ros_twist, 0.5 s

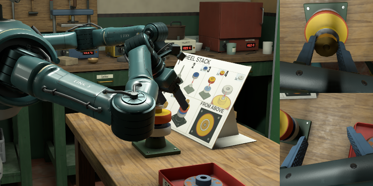R 470 -186 205, 58 18 -79, 30 -95 0, 76. L 504 -6 176, 1 -1 -100, -33 -94 0, 40. Base. Camera -119 -1277 513, 40 89 -22, 91 -41 0

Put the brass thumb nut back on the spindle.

right_twist: {linear: {x: 0.000, y: 0.000, z: 0.000}, angular: {x: 0.00, y: 0.00, z: 0.00}}
right_gripper: {position: 0.076}
left_twist: {linear: {x: 0.000, y: 0.000, z: -0.001}, angular: {x: 0.02, y: 0.02, z: -2.07}}
left_gripper: {position: 0.000}
cmd_vel: {linear: {x: 0.000, y: 0.000}, angular: {z: 0.000}}
